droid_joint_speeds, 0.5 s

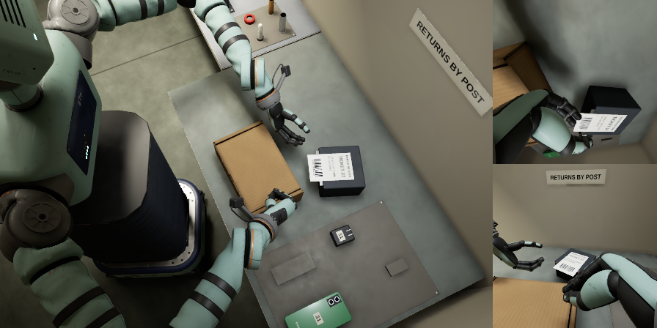R joints 62 71 -65 112 84 -29 70, 508 -121 153, -12 68 -72, 98 17 0, 0, tips 12 34 104, 18 40 105, 3 41 105. L joints 67 50 -70 99 67 -37 -126, 590 45 123, 79 -61 -7, 24 20 95, 28, tips 13 -19 105, 18 -59 105, 3 -60 105. Torso joints 242. Base. Camera 455 -400 1019, -2 38 -92, 100 -4 -3

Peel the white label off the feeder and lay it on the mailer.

[0.00, 0.00, 0.00, 0.01, -0.01, 0.00, 0.01, 1.00, 0.000, 0.000, 0.000, 0.001, 0.003, 0.002, 0.000, 0.000, 0.000, 0.07, -0.17, -0.20, -0.26, 0.13, -0.01, -0.44, 0.66, 0.000, 0.000, 0.000, 0.000, 0.000, 0.000, 0.000, 0.000, 0.000, 0.000, 0.000, 0.000, 0.000]
